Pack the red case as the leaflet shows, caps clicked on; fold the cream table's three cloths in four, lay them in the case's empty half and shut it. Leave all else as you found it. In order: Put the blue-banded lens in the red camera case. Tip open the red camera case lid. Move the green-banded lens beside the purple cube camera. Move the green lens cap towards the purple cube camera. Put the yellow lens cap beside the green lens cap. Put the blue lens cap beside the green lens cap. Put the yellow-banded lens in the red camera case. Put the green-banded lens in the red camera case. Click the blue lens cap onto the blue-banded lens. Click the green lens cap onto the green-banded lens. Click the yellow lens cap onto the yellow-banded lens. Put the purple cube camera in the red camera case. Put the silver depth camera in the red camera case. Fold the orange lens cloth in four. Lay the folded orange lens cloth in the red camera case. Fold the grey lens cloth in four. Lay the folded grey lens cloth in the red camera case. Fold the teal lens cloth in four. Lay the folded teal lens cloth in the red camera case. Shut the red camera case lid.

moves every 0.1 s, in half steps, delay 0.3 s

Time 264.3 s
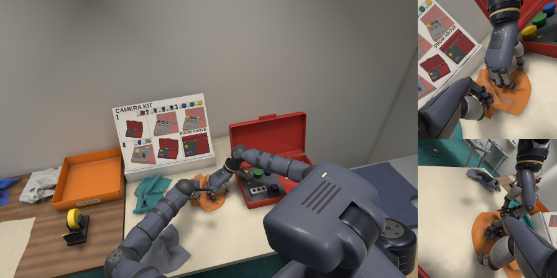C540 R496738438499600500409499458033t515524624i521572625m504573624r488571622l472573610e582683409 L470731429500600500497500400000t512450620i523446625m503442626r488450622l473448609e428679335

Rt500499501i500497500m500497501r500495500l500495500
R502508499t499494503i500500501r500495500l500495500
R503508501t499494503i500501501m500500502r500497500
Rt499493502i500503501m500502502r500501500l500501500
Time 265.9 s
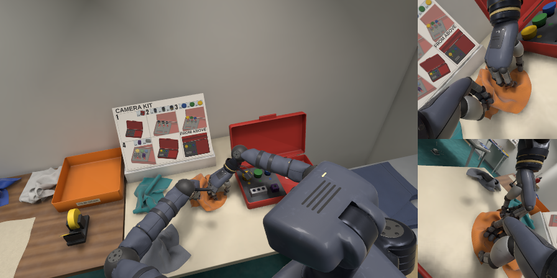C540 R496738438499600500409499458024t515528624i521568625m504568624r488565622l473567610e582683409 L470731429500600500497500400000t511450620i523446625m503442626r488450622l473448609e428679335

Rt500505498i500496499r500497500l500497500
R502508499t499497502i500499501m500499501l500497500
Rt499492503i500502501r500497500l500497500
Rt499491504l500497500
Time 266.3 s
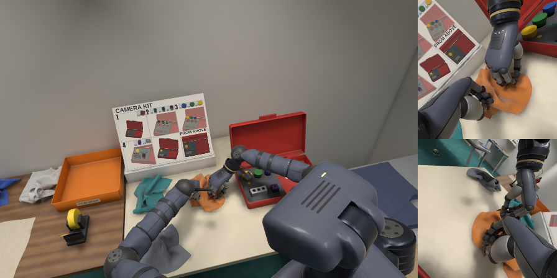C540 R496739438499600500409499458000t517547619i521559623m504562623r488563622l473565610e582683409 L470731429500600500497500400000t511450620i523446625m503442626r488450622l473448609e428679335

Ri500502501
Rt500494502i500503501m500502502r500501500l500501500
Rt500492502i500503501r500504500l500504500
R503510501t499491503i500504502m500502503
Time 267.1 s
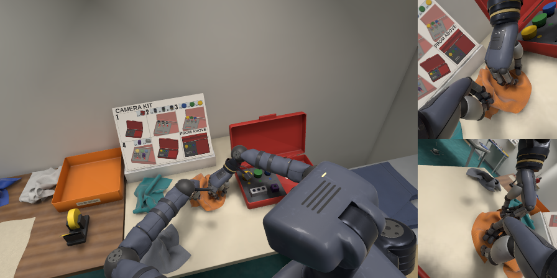C540 R496738438499600500409499458012t515534624i521562625m504561624r488563622l473565610e582683409 L470731429500600500497500400000t512450620i523446625m503442626r488450622l473448609e428679335

Rt502518492i500490497m500496499
Rt503520490i499489496m500495499
Ri499489496
Rt503517491i499487495m500494498r500499500l500499500
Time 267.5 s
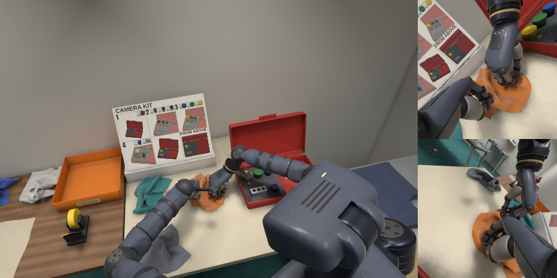C540 R496739438499600500409499458000t516548619i521556623m504559623r487558621l473560609e582683409 L470732429500600500497500400000t511450620i523446625m503442626r488450622l473448609e428679335

Rr500498500l500498500
R503508501i499485494m500494498
Rt503515492r500498500l500498500
Rm501495499
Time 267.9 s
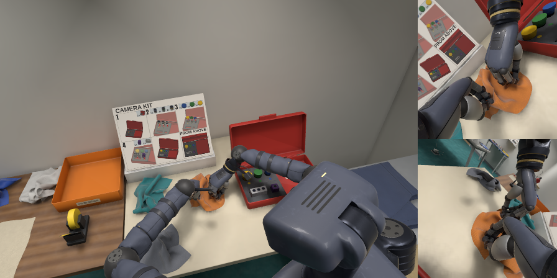C540 R496739438499600500409499458000t516552618i521557624m504557623r487557621l473559609e582683409 L470731429500600500497500400000t511450620i523446625m503442626r488450622l473448609e428679335

Rt504515492i498485494m501496499
Rl500499500
Rt504516491i499484494r500499500
Rm500496499
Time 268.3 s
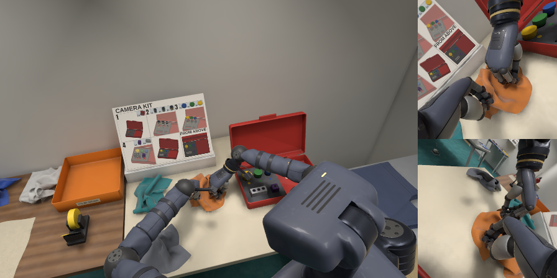C540 R496739438499600500409499458000t515553618i522557624m504555622r487555621l473557609e582683409 L470731429500600500497500400000t511450620i523446625m503442626r488450622l473448609e428679335

hold
R502510499i497484493m500495498r500499500l500499500
Rt503517490
R502506499
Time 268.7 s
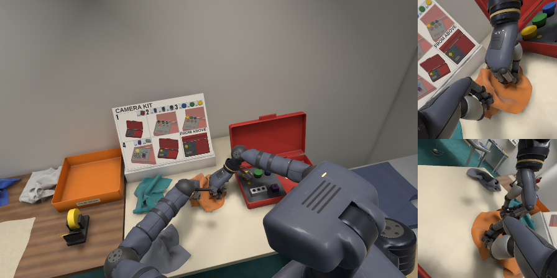C540 R496739438499600500409499458000t516553618i523556624m504554623r487554621l473556609e582683409 L470731429500600500497500400000t512450620i523446625m503442626r488450622l473448609e428679335

R503500501
R501492502
R500484500i499483493
R500478500
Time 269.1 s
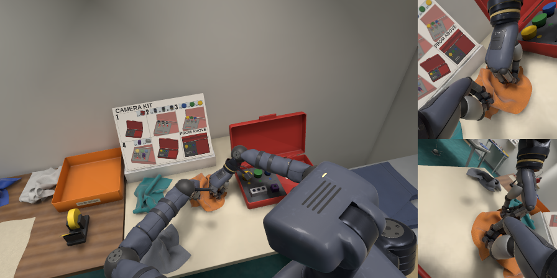C540 R496739438499600500409499458000t515553618i521556624m504553623r487553621l472555609e582683409 L470731429500600500497500400000t511450620i523446625m503442626r488450622l473448609e428679335

R500478500
R500478500r500499500l500499500
R500480500
R500486500t500490506i500496500m500499502r500495500l500494500
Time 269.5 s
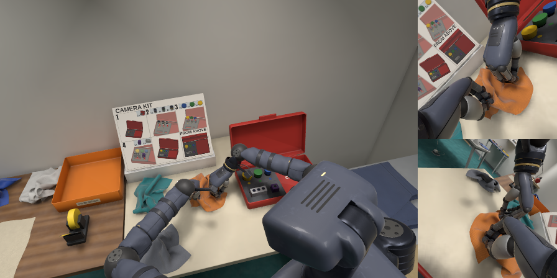C540 R496735438500600500409500458000t515553618i521557625m504553623r487553621l472555609e582681410 L470732429500600500497500400000t512450620i523446625m503442626r488450622l473448609e428679335

Rr500499500l500499500
Rm500498502
Ri499494499m500500501
R500498500500502500500t500494502i499495499m500501500
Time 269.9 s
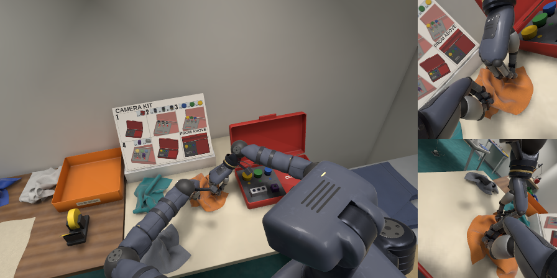C540 R496732438500600500409500458000t515551621i522557626m504553624r487550622l472552610e583680410 L470732429500600500497500400000t511450620i523446625m503442626r488450622l473448609e428679335

R500496500500504500500t500493502i499496499r500502500l500502500
R503494501500506500500t500488502i499503499m500506500r500507500l501505500
R503492501500508500500t500494501i500500499m500501500r500503500l500503500
R503492501500508500500t500491500i500507500m500508500r500508500l500505500
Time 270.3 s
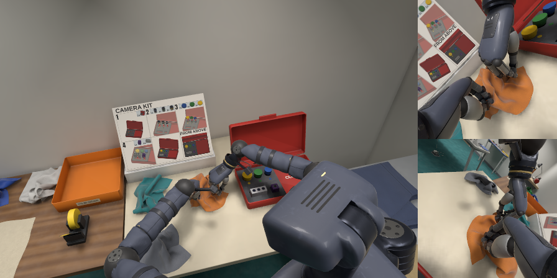C540 R496732438500600500409500459000t515547623i521555626m504552625r487551621l472553609e583680410 L470732429500600500497500400000t511450620i523446625m503442626r488450622l473448609e428679335

R504492503500510500500t500499500i500501500m500501500r500502500
R504492503500510500500t500492500i500507500m500508500r500508500l500506500
R501492502500508500500t501499500i500501500m500501500r500501500l500503500
R501492502500508500500t500492500i500508500m500508500r500508500l500507500
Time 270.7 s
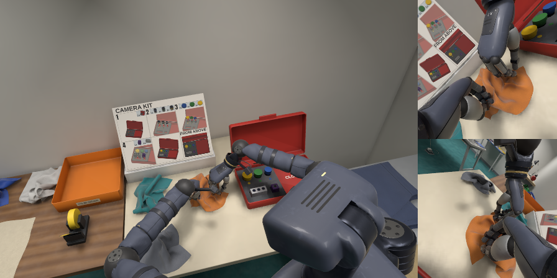C540 R496730439500600500407500464006t515536624i521558625m504558625r487558621l473558609e586679411 L470732429500600500497500400000t511450620i523446625m503442626r488450622l473448609e428679335

R503492501500510500500t500499500i500501500m500501500r500501500l500502500
R503492501500510500500t500492500i500508500m500508500r500508500l500508500
R504492503500508500500t500499500i500501500m500501500r500501500l500502500
R503492501500508500500t500492500i500508500m500508500r500507500l500509500
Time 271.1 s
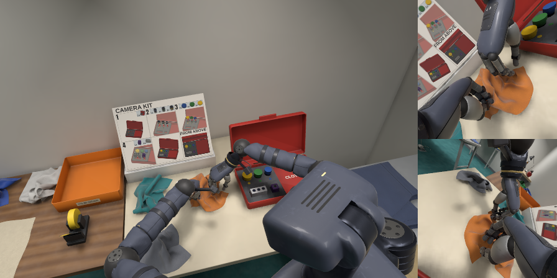C540 R497729439500600500405500469014t515532625i521562625m504562625r487562621l472563609e587679411 L470732429500600500497500400000t511450620i523446625m503442626r488450622l473448609e428679335

R503492501500510500500t500499500i500501500m500501500r500501500l500501500
R503492501500510500500t500492500i500507500m500507500r500508500l500508500
R504492503500510500500t500499500i500500499m500501500r500501500l500500499
R503492501500508500500t500492500i500507500m500508500r500507500l500508500
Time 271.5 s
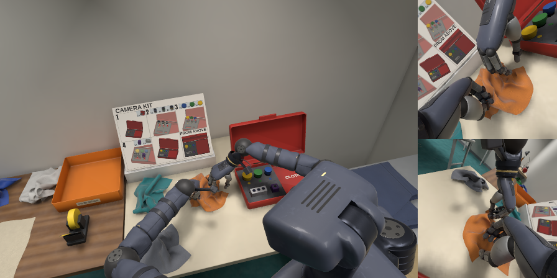C540 R497727439500600500403500477028t515525625i521569625m504569625r487569621l472571610e590678411 L470732429500600500497500400000t511450620i523446625m503442626r488450622l473448609e428679335

R501492502500508500500t500499500i500501500m500501500r501500500l500501500
R501492502500508500500t500494500i500507501m500506500r500506500l500507500
R503494501500506500500i500504500
hold
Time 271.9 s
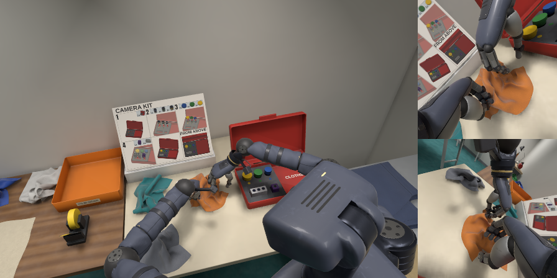C540 R498725440500600500401500484038t515520625i521573625m504574625r487574621l472577610e592677412 L470732429500600500497500400000t511450620i523446625m503442626r488450622l473448609e428679335

R500500500l500501500
hold
hold
R507494496500506500500 L500488500
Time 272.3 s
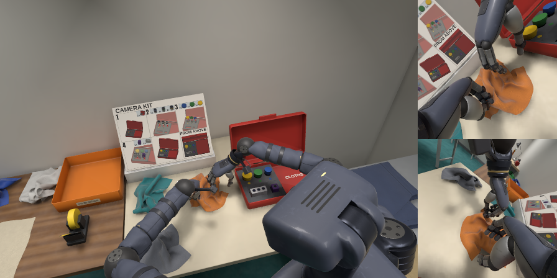C540 R498724440500600500401500487047t514516625i521578625m504578625r487579621l472581609e593677412 L470732429500600500497500400000t511450620i523446625m503442626r488450622l473448609e428679335

R515488494497514499500 L499476498
R523482492494520501500 L499464498
R528480492492522502500 L499458498
R528480492494524501500e541488501 L499454498
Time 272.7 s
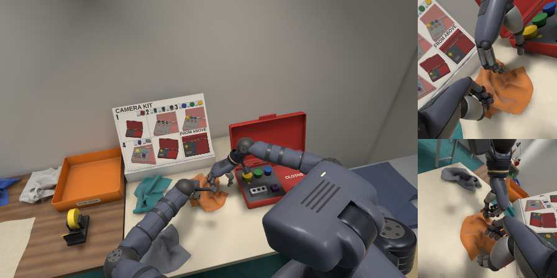C540 R499723440500600499400500490047t514516625i521578625m504579625r487579621l472581609e595677412 L470730429500600500497500400000t511450620i523446625m503442626r488450622l473448609e428678335

R527480490494524501500e541484501 L501456497
R527478490492524502500 L499456498
R528478492492526502500 L499456498
R528478492491526500500 L499454498
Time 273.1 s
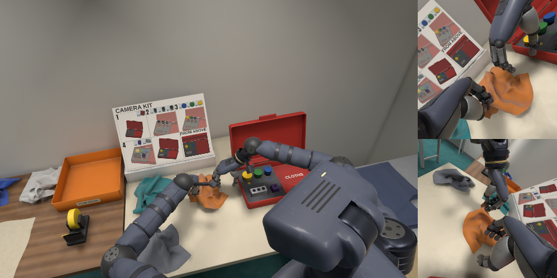C540 R504719438498600495400499507047t514516625i521578625m504579625r487579621l472581609e604674412 L470721428500600500497500400000t511450620i523446625m503442626r488450622l473448609e427674335

R527478490493524499500 L501456497
R527478490494524501500 L498458496
R527480490492524502500 L498456496e496474500
R525480491492524502500 L500456496
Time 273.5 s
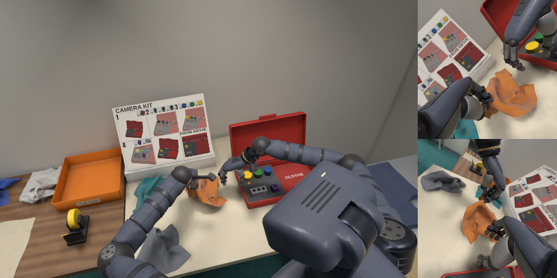C540 R510715436496599489404499526047t514516625i521578625m504579625r487579621l472581609e612672411 L470712428500600500497500400000t511450620i523446625m503442626r488450622l473448609e426670335

R522480490492524502500 L500456496
R518484491489522506500 L498456492
R513484491490520510500 L500456491
R512488489489518513500 L500458491
